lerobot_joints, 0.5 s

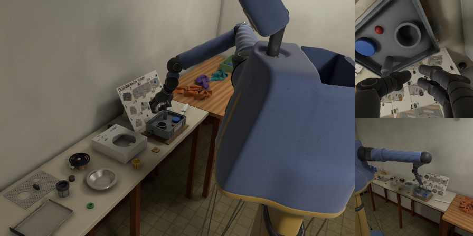R joints 73 95 -100 122 -55 -39 78, 506 -711 163, 32 -35 -88, 84 53 9, 12, tips 0 -17 173, 15 18 175, -15 18 176. Torso joints 926. Base. Camera 266 954 1108, 6 -86 -51, -99 -11 8
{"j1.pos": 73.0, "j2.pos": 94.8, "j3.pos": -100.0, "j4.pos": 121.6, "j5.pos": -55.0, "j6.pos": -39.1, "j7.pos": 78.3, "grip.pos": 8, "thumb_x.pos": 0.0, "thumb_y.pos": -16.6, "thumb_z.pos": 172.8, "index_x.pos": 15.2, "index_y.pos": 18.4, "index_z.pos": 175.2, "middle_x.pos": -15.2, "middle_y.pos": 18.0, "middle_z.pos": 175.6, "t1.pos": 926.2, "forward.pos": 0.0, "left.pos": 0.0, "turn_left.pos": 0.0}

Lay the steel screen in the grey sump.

{"j1.pos": 71.8, "j2.pos": 83.6, "j3.pos": -100.7, "j4.pos": 119.3, "j5.pos": -45.1, "j6.pos": -48.8, "j7.pos": 74.1, "grip.pos": 18, "thumb_x.pos": 0.0, "thumb_y.pos": -26.1, "thumb_z.pos": 176.2, "index_x.pos": 15.2, "index_y.pos": 24.2, "index_z.pos": 177.8, "middle_x.pos": -15.2, "middle_y.pos": 24.7, "middle_z.pos": 178.2, "t1.pos": 926.9, "forward.pos": -0.1, "left.pos": 0.0, "turn_left.pos": 0.0}
